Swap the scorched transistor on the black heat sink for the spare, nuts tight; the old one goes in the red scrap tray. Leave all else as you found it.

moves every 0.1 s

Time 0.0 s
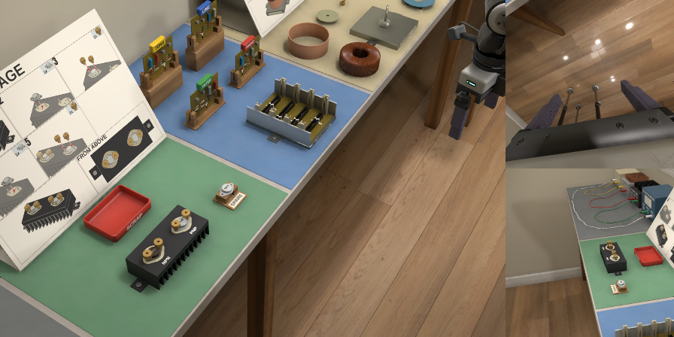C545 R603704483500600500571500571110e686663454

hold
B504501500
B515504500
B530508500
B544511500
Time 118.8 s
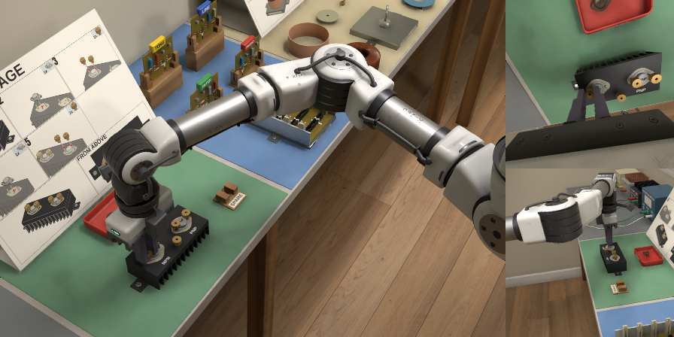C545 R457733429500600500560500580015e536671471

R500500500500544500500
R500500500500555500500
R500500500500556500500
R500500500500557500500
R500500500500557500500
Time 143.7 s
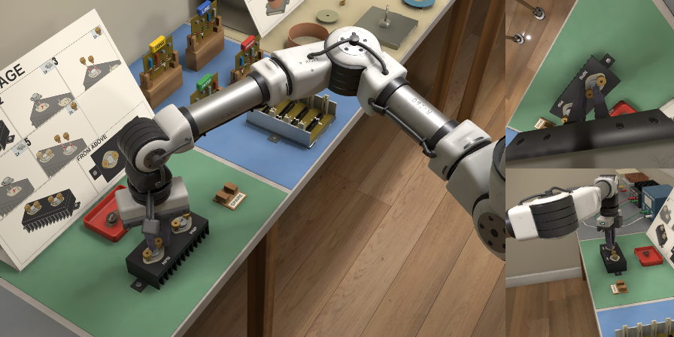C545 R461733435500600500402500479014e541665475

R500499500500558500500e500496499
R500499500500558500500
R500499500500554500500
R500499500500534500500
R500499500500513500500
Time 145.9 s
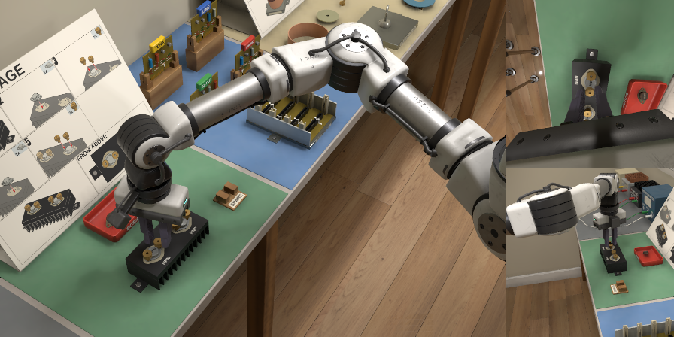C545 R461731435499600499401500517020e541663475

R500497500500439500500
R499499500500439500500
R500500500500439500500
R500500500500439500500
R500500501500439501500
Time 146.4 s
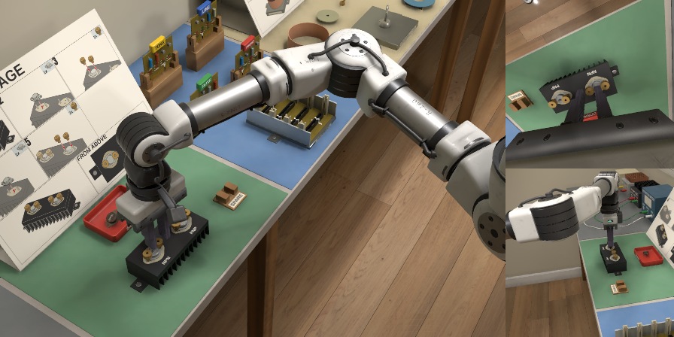C545 R461730435500600499441499419020e541667475

R500500500500439501500
R500500500500439500500
R500500500500439500500
R500500500500439500500
R500500500500439500500
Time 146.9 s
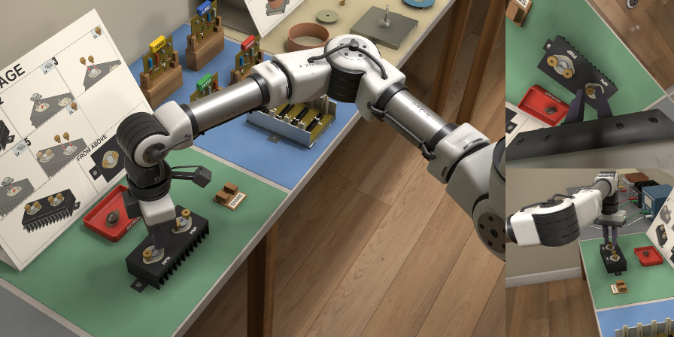C545 R461730435500600500547500412020e541670476

R500500500500439500500
R500500500500439500500
R500500500500439500500
R500500500500439500500
R500500500500439500500
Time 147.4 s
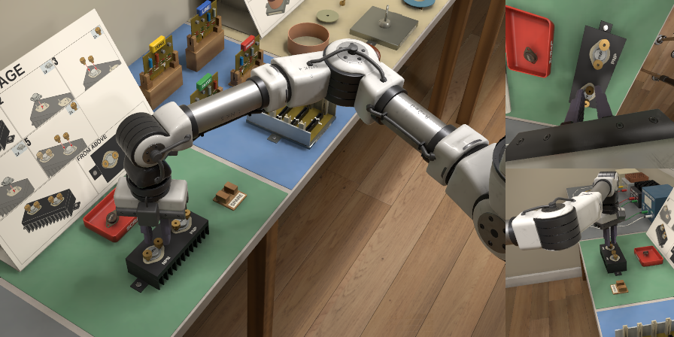C545 R461730435500600500600500503020e541672476

R500500500500439500500
R500500500500439500500
R500500500500439500500
R500500500500439500500
R500500500500439500500
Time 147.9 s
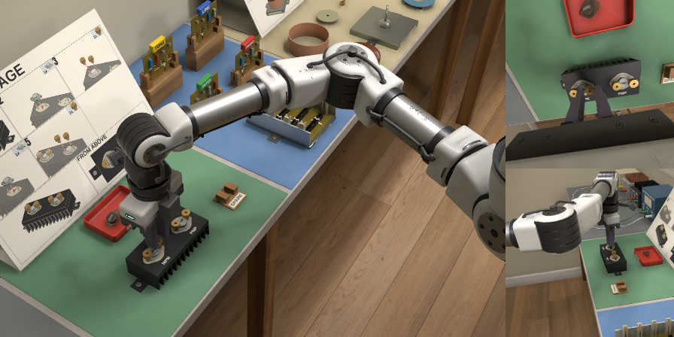C545 R461730435500600500541500591020e541673476

R500503500500448500500
R500507500500463500500
R500507500500479500500
hold
R500501500500498500480
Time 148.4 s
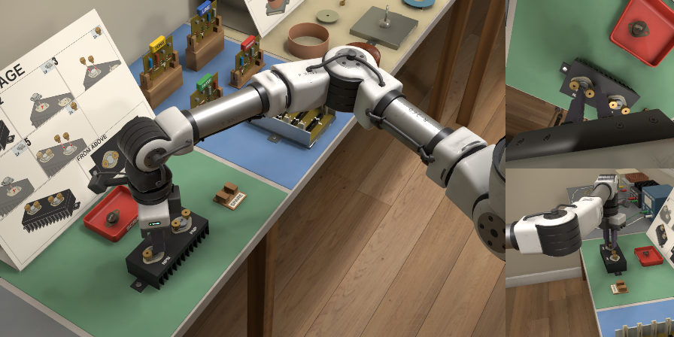C545 R461732435499600500484500599020e541675476

hold
hold
hold
hold
hold
R500500500500513500500
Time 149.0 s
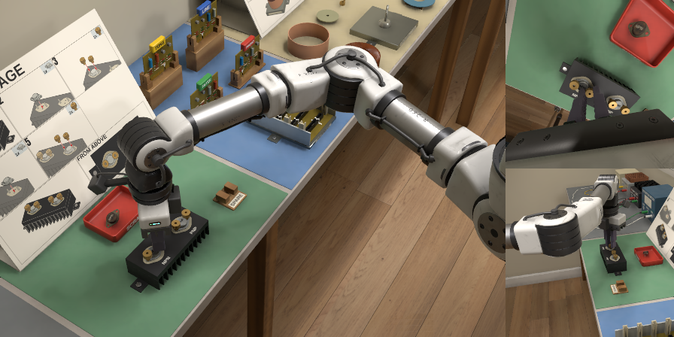C545 R461733435499600500483500599014e541675476

R500500500500535500500e500501500
R500500500500552500500
R500500500500557500500
R500500500500558500500
R500500500500558500500
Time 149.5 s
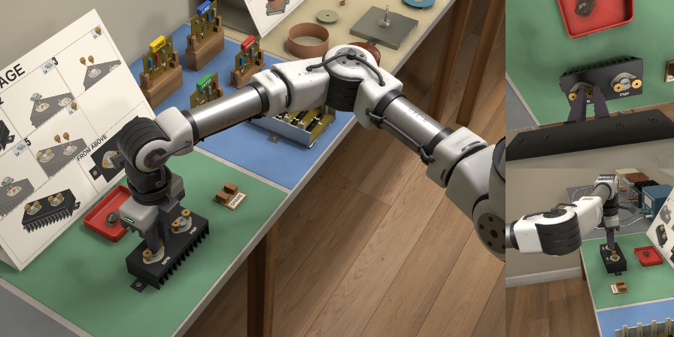C545 R461733435500600500564500577014e541674476

R500500500500558500500e500500500
R500500500500558500500
R500500500500558500500
R500500500500558500500
R500500500500558500500
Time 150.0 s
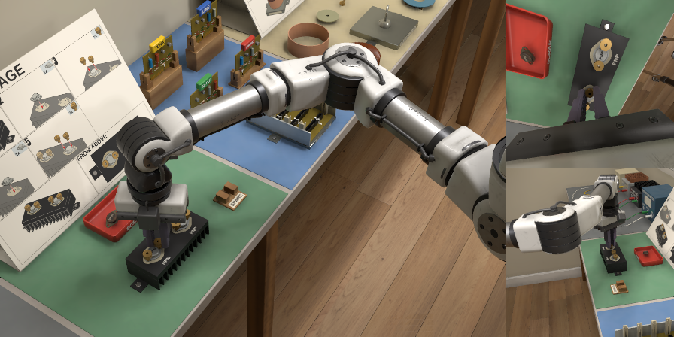C545 R461733435500600500598500482014e541673476

R500500500500558500500
R500500500500558500500
R500500500500558500500e500499500
R500500500500558500500
R500500500500558500500
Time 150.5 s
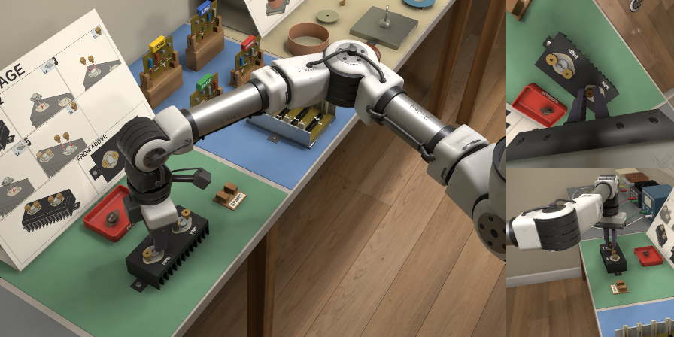C545 R461733435500600499533500405014e541672476

R500500500500558500500
R500500500500557500500
R500500500500557500500
R500500500500558500500
R500500500500558500500e499496499
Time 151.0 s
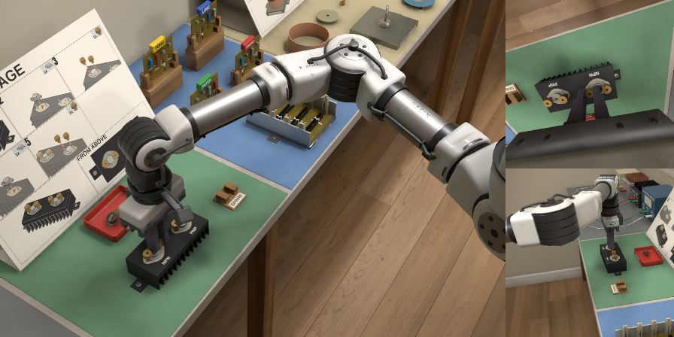C545 R461733435499600499434499425014e541669476

R500500500500558500500
R500500500500558499500
R500500500500558499500
R500500500500558500500
R500500500500558500500e500496499
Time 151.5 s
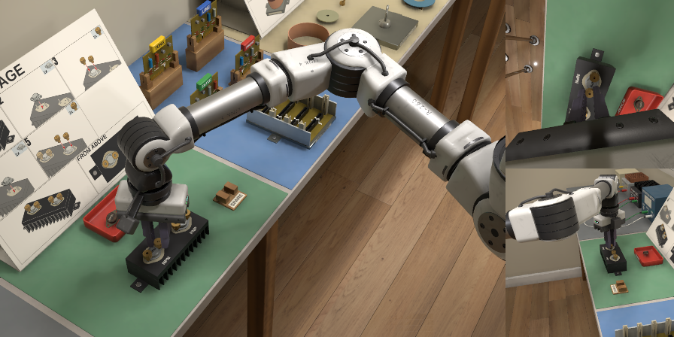C545 R461733435500600500402500521014e541666475

R500500500500545500500
R500500500500523500500
hold
hold
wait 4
R500501500
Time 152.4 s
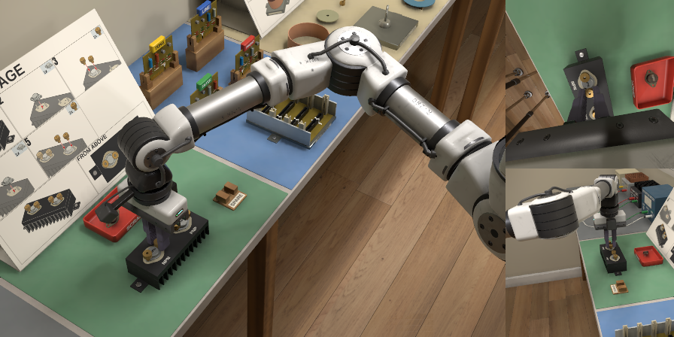C545 R461733435499600500419500558014e541665475

hold
hold
R500501500500500500510
R500501500500500500506
hold
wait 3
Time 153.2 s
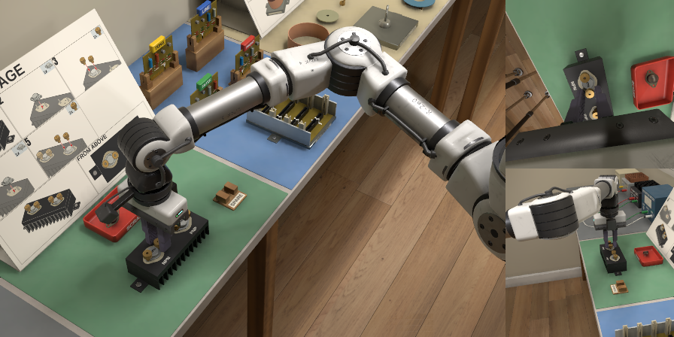C545 R461733435499600500419500558020e541665475

R500498500500488500500
R500496500500466500500
R500495500500450500500
R500495500500444500500
R500496500500443500500
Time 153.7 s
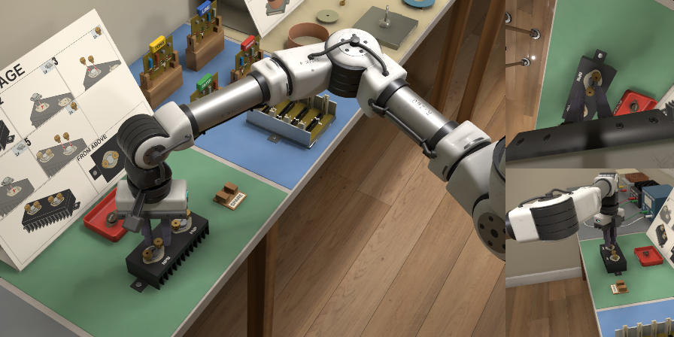C545 R461731435500600499401500489020e541666475

R500498500500443500500
R500500501500443500500
R500500500500443500500
R500500500500444501500
R500500500500444501500
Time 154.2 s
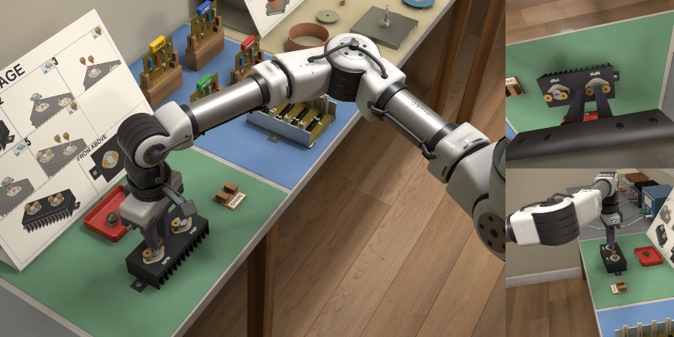C545 R461731435499600499459499409020e541669476

R500500500500443500500
R500500500500443500500
R500500500500443500500
R500500500500443500500
R500500500500444500500
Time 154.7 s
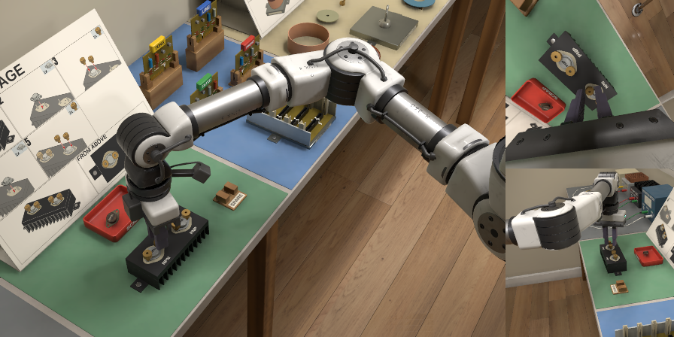C545 R461731435500600499558500418020e541671476

R500500500500444500500
R500500500500443500500
R500500500500443500500
R500500500500443500500
R500500500500443500500
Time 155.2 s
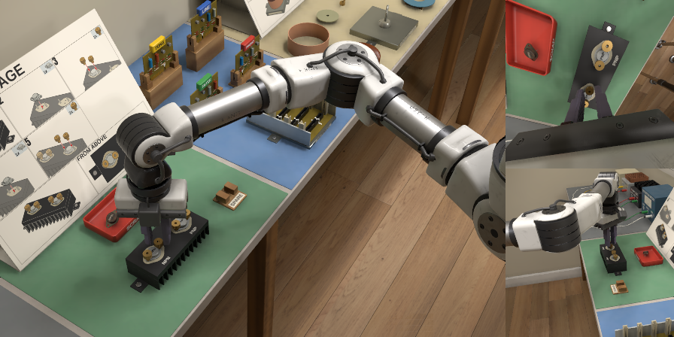C545 R461731435500600500600500508020e541673476

R500500500500444500500
R500500500500444500500
R500502500500451500500
R500507500500464500500e499509500
R500508500500479500500
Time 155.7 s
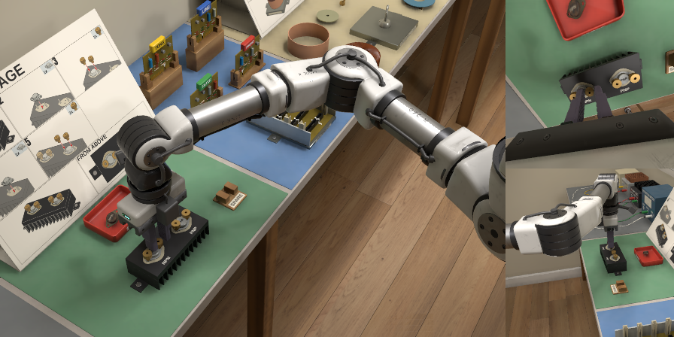C545 R461732435500600500561500579020e541675476

hold
R500501500500498500480
R500500500
hold
hold
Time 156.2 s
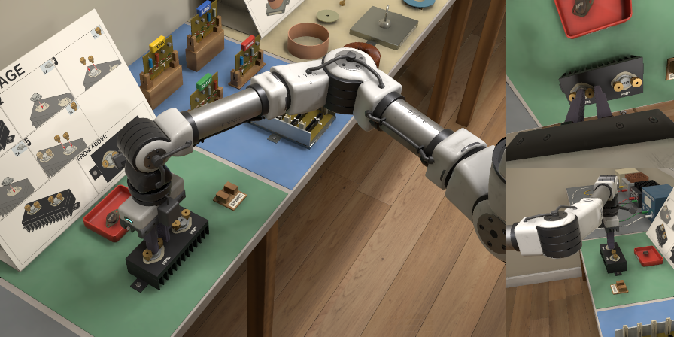C545 R461733435500600500558500582015e541676476

hold
hold
R500500500500513500500
R500500500500535500500
R500500500500551500500
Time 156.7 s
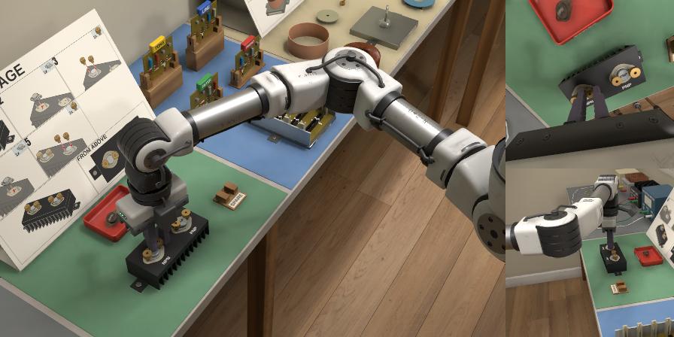C545 R461733435500600500581500559014e541676476

R500500500500556500500
R500500500500557500500
R500500500500557500500
R500500500500557500500
R500500500500557500500e501501501
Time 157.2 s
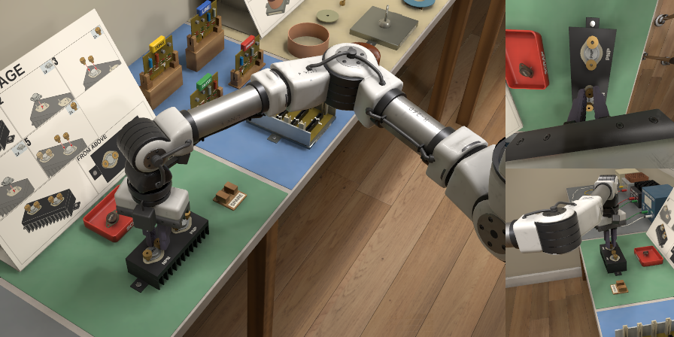C545 R461733435500600500592500460014e541674476

R500500500500557500500
R500500500500556500500
R500500500500556500500
R500500500500557500500
R500500500500557500500
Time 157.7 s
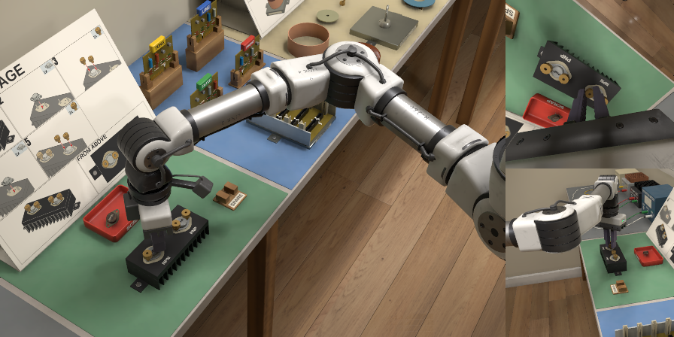C545 R461733435499600500512500401014e541673476

R500500500500557500500
R500500500500557500500
R500500500500557500500
R500500500500557500500
R500500500500557500500e499498499
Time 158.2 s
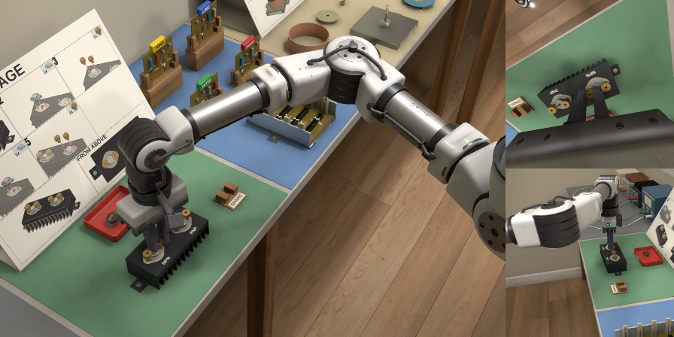C545 R461733435499600500421499439014e541670476

R500500500500557500500
R500500500500557500500
R500500500500554500500
R500500500500549500500
R500500500499544500500
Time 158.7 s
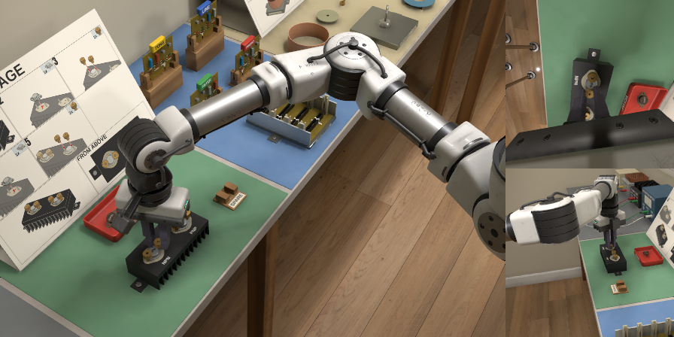C545 R461733435499600500404499529015e541668475

R500500500499539500500
R500500500500528500500
R500500500500514499500
hold
hold
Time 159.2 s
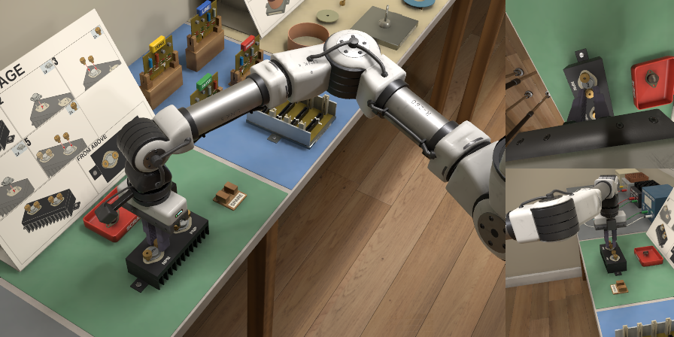C545 R461733435500600499419500558015e541667475

R500500500500500500510
R500500500500500500505
hold
hold
hold
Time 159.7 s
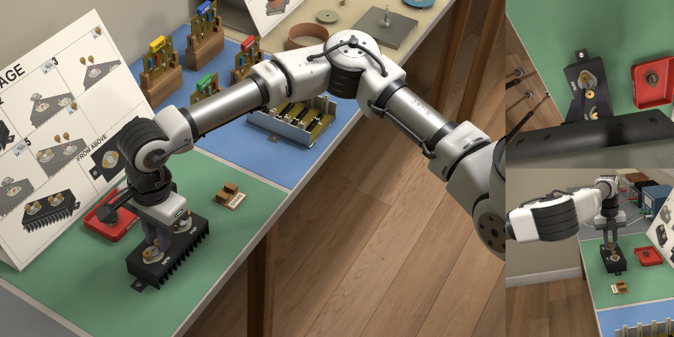C545 R461733435500600499419500558020e541667475

hold
R500499500
R500494500
R500487500500500500540
R501482500
R501478499
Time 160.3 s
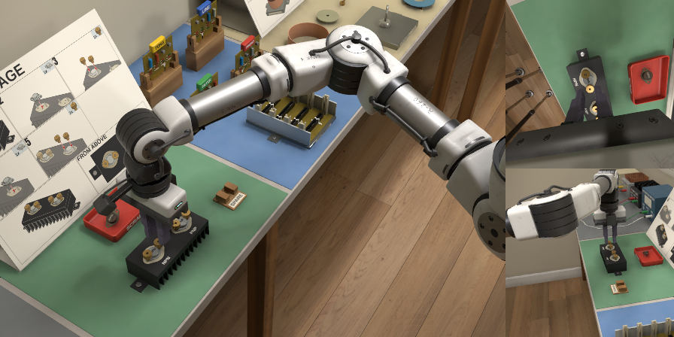C545 R461727435500600499419500558020e541664475

R504472497e504488500
R508467495e506486501
R516466490e509484502
R523469486
R527477483
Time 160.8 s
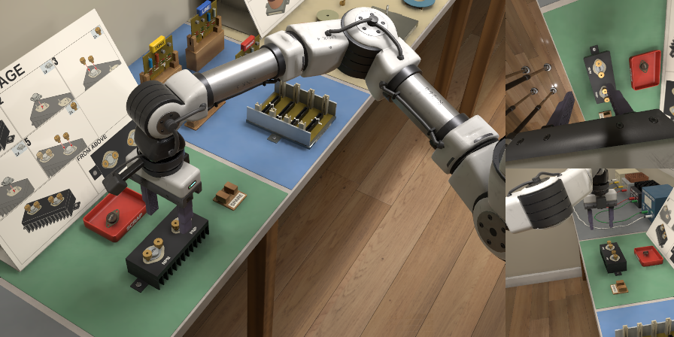C545 R469711430500600500419500558060e545657476

R528486482
R525494483
R520498487
R512500493
R504500498
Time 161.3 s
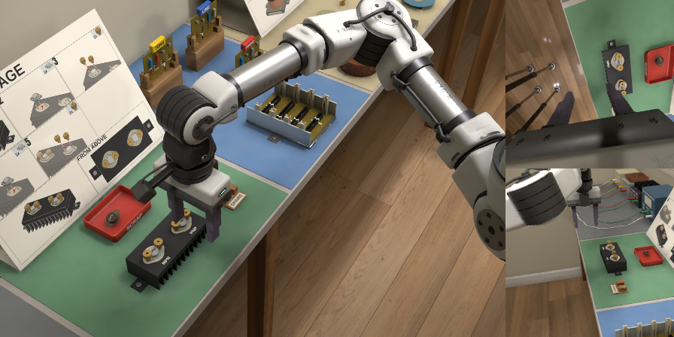C545 R479708423500600500419500558060e551653478

R500500500500500500500
hold
hold
hold
hold
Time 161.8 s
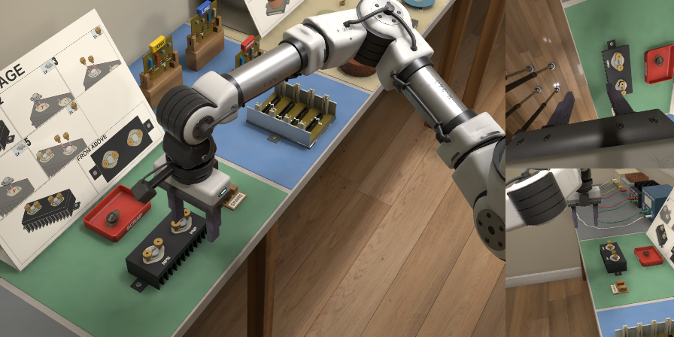C545 R479708423500600500419500558060e551652478

hold
hold
hold
hold
hold
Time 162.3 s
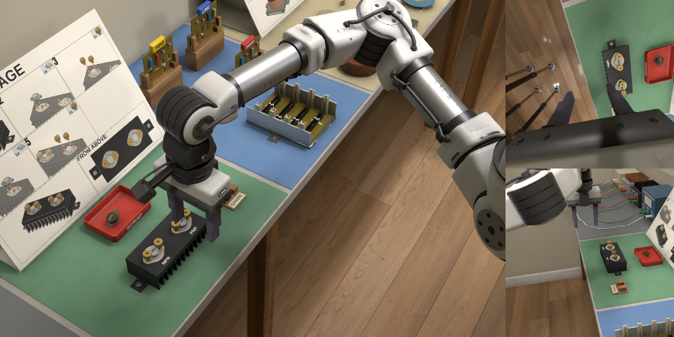C545 R479708423500600500419500558060e551652478

done
